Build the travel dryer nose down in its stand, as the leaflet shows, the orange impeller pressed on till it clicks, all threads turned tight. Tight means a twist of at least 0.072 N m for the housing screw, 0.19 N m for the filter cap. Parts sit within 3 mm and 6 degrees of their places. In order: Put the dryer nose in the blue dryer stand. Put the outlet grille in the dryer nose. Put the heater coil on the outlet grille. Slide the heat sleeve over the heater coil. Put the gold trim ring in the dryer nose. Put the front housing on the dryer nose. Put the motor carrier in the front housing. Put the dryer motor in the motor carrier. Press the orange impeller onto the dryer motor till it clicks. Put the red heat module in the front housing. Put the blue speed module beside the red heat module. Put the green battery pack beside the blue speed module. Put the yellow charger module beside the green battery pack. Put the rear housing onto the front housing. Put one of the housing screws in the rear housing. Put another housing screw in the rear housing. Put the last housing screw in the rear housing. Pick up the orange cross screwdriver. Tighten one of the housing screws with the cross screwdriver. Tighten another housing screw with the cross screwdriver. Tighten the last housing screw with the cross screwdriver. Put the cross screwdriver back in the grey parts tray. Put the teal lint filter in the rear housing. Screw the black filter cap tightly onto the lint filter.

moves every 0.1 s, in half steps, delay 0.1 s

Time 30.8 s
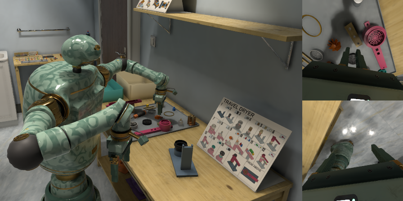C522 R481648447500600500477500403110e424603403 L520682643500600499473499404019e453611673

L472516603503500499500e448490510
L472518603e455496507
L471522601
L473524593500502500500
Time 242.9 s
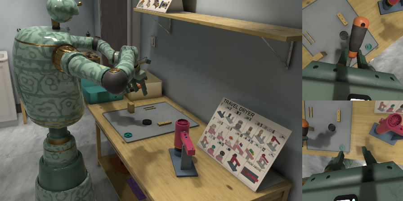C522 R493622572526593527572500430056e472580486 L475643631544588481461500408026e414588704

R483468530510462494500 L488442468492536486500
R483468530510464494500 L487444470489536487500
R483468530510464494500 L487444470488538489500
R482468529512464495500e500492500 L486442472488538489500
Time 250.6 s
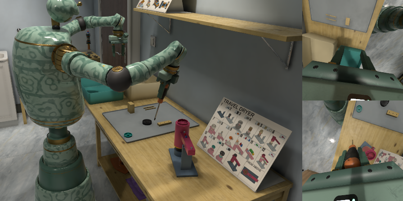C522 R521616537481597511550500587033e475579490 L452605689500600500411500455050e387559720

R569512401491478483500
R571512402492478482500
R570514404490480481500
R569516406492480482500
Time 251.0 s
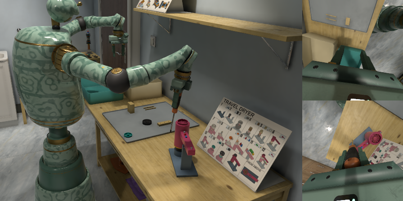C522 R536618517491600504536500593033e475581490 L452605689500600500411500455050e387559720

R559518419494482483500
R546520439494486485500e504508505
R528514463496484491500e501504503
R512504484498474495500e500502500
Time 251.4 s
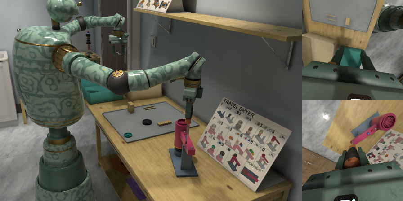C522 R545622504499600500526500596033e476583491 L452605689500600500411500455050e387559720

R502500497499472497500
hold
hold
hold
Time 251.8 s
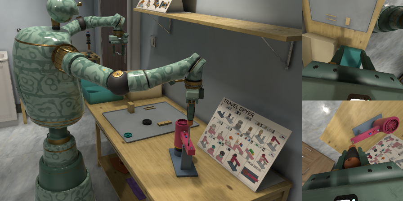C522 R546623503501600500513500599033e476583491 L452605689500600500411500455050e387559720

R502500501
R507500499
R510500499
R510500499
R509500500
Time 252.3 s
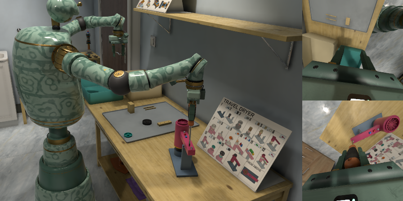C522 R547623503500600500513500599033e477584493 L452605689500600500411500455050e387559720

R507502499
R504508500
R500510500
R498498499
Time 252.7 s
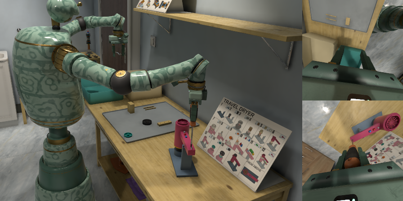C522 R549624503500600500513500599033e478584494 L452605689500600500411500455050e387559720

hold
hold
R499500502
hold
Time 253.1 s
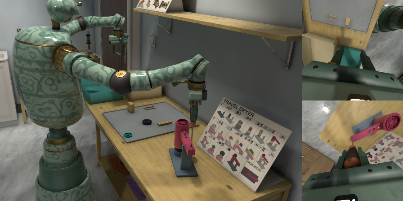C522 R549624503501600500513500599033e478584494 L452605689500600500411500455050e387559720

hold
R500500500
R501502498
R500502500499508502500
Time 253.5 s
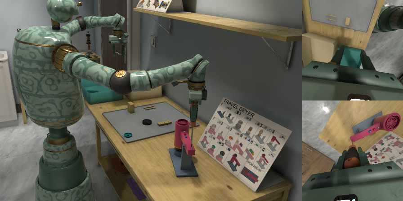C522 R549624503501600500513500599033e478584494 L452605689500600500411500455050e387559720

R500500500499522502500
R499500502500558500500
R499500502502594501500
R501498503502614501500
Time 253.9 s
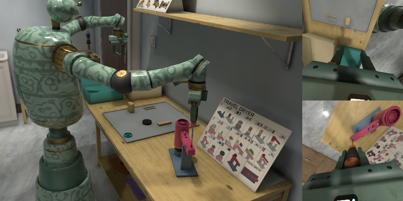C522 R549624503500600499532501595033e479584495 L452605689500600500411500455050e387559720

R503498504500618500500
R503500502500618500500
R503498502500618500500
R503498499500618500500
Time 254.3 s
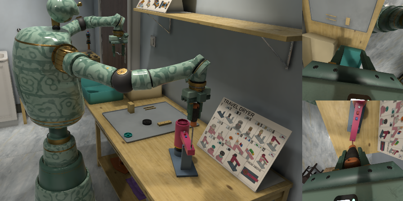C522 R550624503500600499595500530033e479582496 L452605689500600500411500455050e387559720

R503500499501620498500
R504500497501618498500
R503498499500618500500
R502500497500618500500
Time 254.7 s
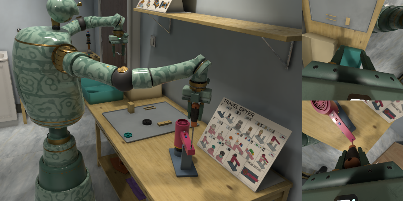C522 R550624503500600500590500457033e480581496 L452605689500600500411500455050e387559720

R502500497501620498500
R500498496501618498500
R500498496501618498500
R497500496501618498500
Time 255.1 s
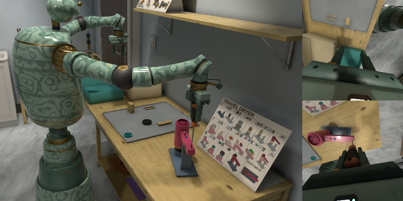C522 R551624503500600500526500403033e480580496 L452605689500600500411500455050e387559720

R497500496500620500500
R497498496502620501500e497484496
R497498498502618501500
R494498499500618500500
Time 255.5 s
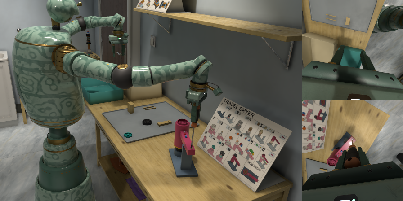C522 R551624502500600500444500417033e479578495 L452605689500600500411500455050e387559720

R494498499500618500500
R494498499501618498500
R496498500500610500500
R497498501500570500500
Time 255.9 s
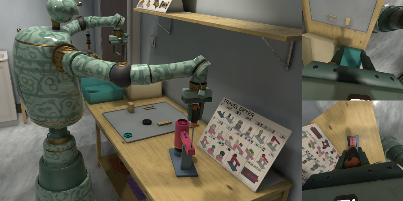C522 R550624501500600500401500488033e478576493 L452605689500600500411500455050e387559720

R498498499500528500500
hold
R498498499
hold
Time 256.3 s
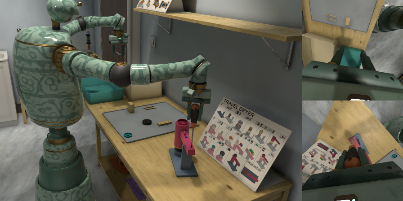C522 R550624501500600500402500519033e478576493 L452605689500600500411500455050e387559720

R500494500500502500500
R500490500500496500500
R500490500500454500500
R502492501500408500500
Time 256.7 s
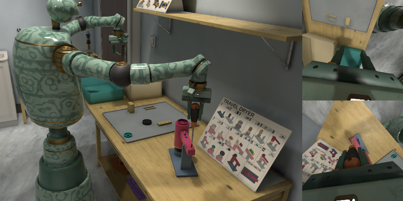C522 R550623501500600500400500508033e478576493 L452605689500600500411500455050e387559720

R502496501500384500500
R503498502498380499500
R503496502500380500500
R502496501500380500500
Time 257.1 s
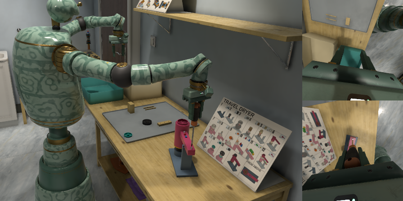C522 R551623502500600500428500430033e479577495 L452605689500600500411500455050e387559720

R501496503500380500500
R500498504500380500500
R500496504500378500500
R500496504500378500500
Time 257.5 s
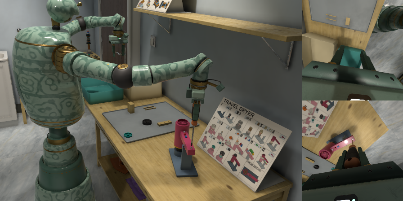C522 R551622502500600500507500400033e480579496 L452605689500600500411500455050e387559720

R498496503500378500500e499502502
R498498503500380500500
R496496503500380500500
R496496503500380500500
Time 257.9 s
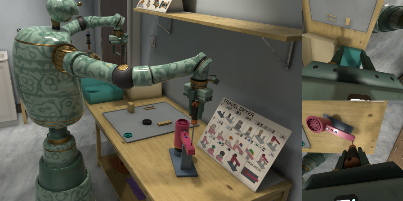C522 R551622503499600500581501441033e480580497 L452605689500600500411500455050e387559720

R496496503501378498500
R495496502501378498500
R494496499498380499500
R494496499498380499500
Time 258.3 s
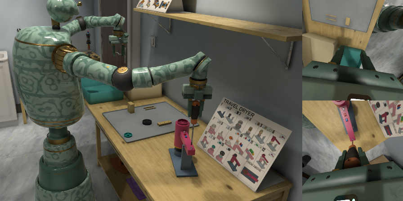C522 R550621503500600500597500525033e480582496 L452605689500600500411500455050e387559720

R496498500500380500500
R495498497500380500500
R496496495500378500500e497502496
R496496495500388500500
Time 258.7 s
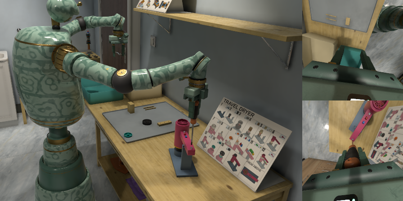C522 R549621503500600500553500585033e479583496 L452605689500600500411500455050e387559720

R498496499500428500500
hold
hold
R498498499500500500500
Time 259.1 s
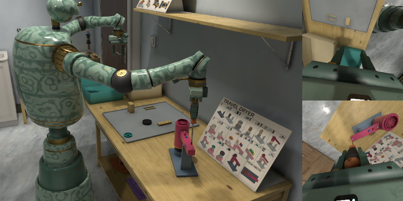C522 R549620503500600500512500599033e479583496 L452605689500600500411500455050e387559720

hold
R498500499
R497510501
R497518501500502500500
R497516501
R498510499500504500500
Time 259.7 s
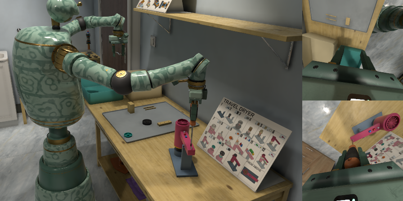C522 R549623503500600500513500599033e479585495 L452605689500600500411500455050e387559720

R498504499500508500500
R500504500500520500500
R502504501500556500500
R501504503500594500500
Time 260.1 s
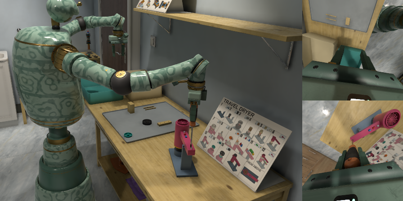C522 R549624503500600500532500595033e479584495 L452605689500600500411500455050e387559720

R503504504500614500500
R503504504500618500500
R503504502500620500500
R504504500503622499500
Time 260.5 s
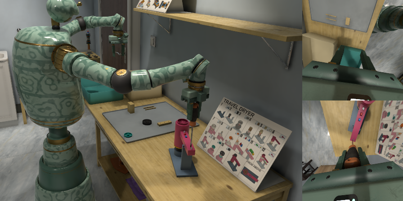C522 R549624503500600499592501540033e479583495 L452605689500600500411500455050e387559720

R504504500503620499500
R504504500500618500500
R504504500500620500500
R505504498501620498500
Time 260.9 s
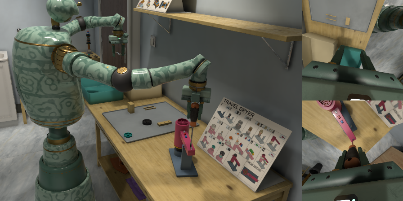C522 R550624503499600499590500457033e480581496 L452605689500600500411500455050e387559720

R504504497501620498500
R504502497501620498500
R502504497501620498500
R502504497501620498500
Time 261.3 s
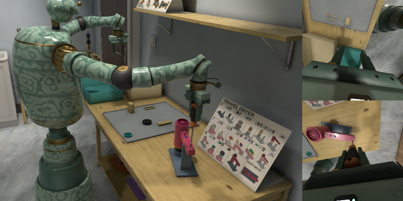C522 R550624503499600500527500404033e480580496 L452605689500600500411500455050e387559720

R501504494501620498500
R500504496501620498500
R500504496500620500500
R499504497500620500500
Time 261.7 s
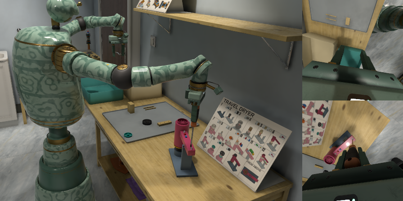C522 R550624502499600501445500417033e479579495 L452605689500600500411500455050e387559720

R497504496498620499500e494486490
R497502498498620499500
R497502498499620497500
R497504498498614499500
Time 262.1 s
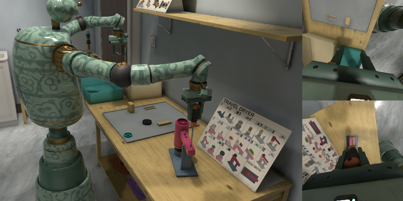C522 R550624502499600501403500476033e479577494 L452605689500600500411500455050e387559720

R499504497498574499500
hold
R499504497498506499500
hold
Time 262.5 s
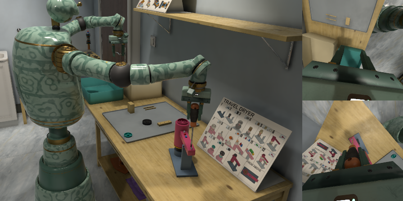C522 R549624502500600501402500519033e478576493 L452605689500600500411500455050e387559720

hold
R501496498500502500500
R501490498500496500500
R502492497498454499500
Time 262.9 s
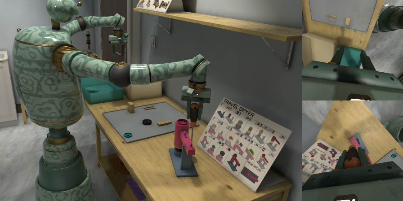C522 R549623502500600501402500520033e478576493 L452605689500600500411500455050e387559720

R503494499498408499500
R502496501500384500500
R503498502500382500500
R503500502500380500500
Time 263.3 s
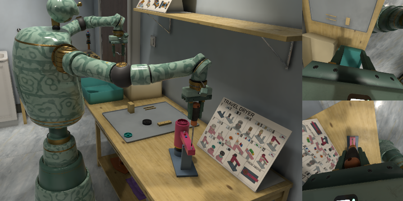C522 R550622502500600501410500457033e478577494 L452605689500600500411500455050e387559720

R502500501500378500500
R501500503500378500500
R500498504500380500500
R500498504498380499500
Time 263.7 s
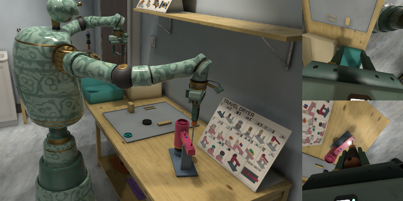C522 R551623502500600501485501401033e480579496 L452605689500600500411500455050e387559720

R500498504498378499500
R498500503500378500500
R495500504500380500500
R496500503500380500500
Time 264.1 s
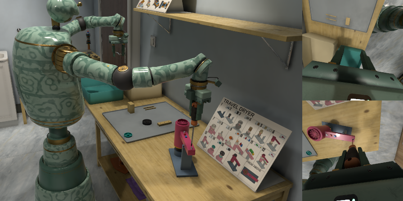C522 R551623503500600500558501419033e480580496 L452605689500600500411500455050e387559720

R495498502500380500500e499500497
R495498502500380500500
R495498502498380499500
R495500502500380500500
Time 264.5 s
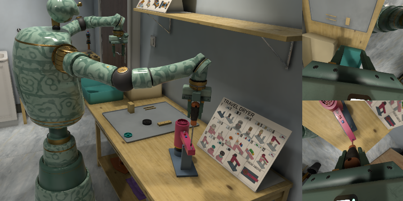C522 R550623504500600500600500503033e479582495 L452605689500600500411500455050e387559720

R494500499500378500500
R495498497500378500500
R496498495500380500500
R497498498500380500500
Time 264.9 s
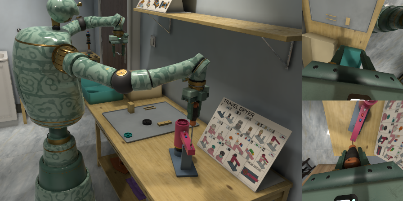C522 R549623503500600500562501578033e479584495 L452605689500600500411500455050e387559720

R497500498501388498500
R498506499501428498500
R499508497500472500500
R500506500500502500500
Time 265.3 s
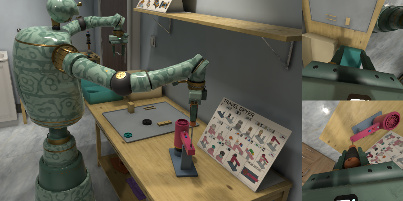C522 R549624503500600500513500599033e479585495 L452605689500600500411500455050e387559720

R500504500500522500500
R502504501500560500500
R501504503500596500500
R503504504500616500500
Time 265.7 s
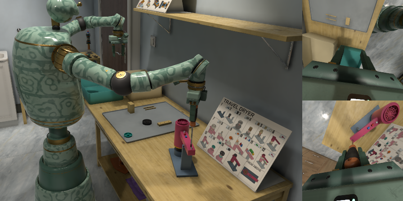C522 R549624503500600500540500592033e479585495 L452605689500600500411500455050e387559720

R503504502500620500500
R503504502502622501500
R504504500500622500500
R504504500500622500500
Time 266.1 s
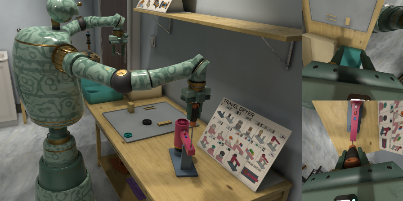C522 R549624504500600500595500531033e479583495 L452605689500600500411500455050e387559720

R503504499500622500500
R504502497500622500500
R503502495502620501500
R503502495500622500500
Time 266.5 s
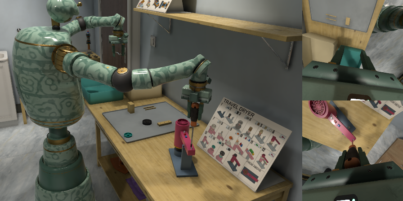C522 R550624503500600500579500439033e480581496 L452605689500600500411500455050e387559720

R502504497500620500500
R500504496500620500500
R500504496500620500500
R498504495500622500500
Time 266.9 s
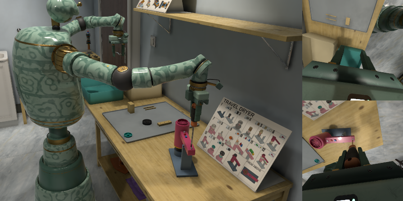C522 R551624503500600500506500400033e480580496 L452605689500600500411500455050e387559720

R498502495500622500500e498486495
R498502495502622501500
R497500496502620501500
R497500498500618500500
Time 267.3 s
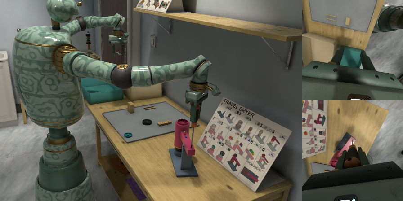C522 R550624502500600500436500423033e479578495 L452605689500600500411500455050e387559720

R494500499500620500500
R494500499501620498500
R496498500501612498500
R497498501500570500500
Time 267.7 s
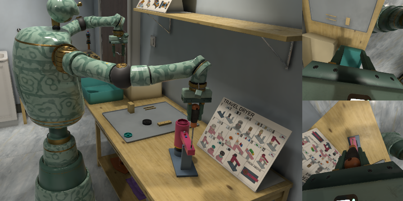C522 R550624501500600500400500499033e478577493 L452605689500600500411500455050e387559720

R500498500500526500500
R500498500
hold
R498498499500500500500
R498492499500502500500
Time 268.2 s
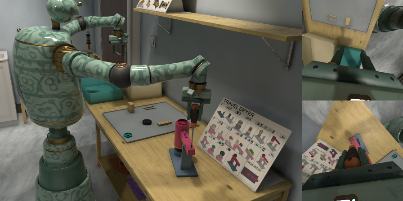C522 R550624501500600500402500519033e478577493 L452605689500600500411500455050e387559720

R498488499500496500500
R500490500500454500500
R502496501500408500500
R503500502500384500500
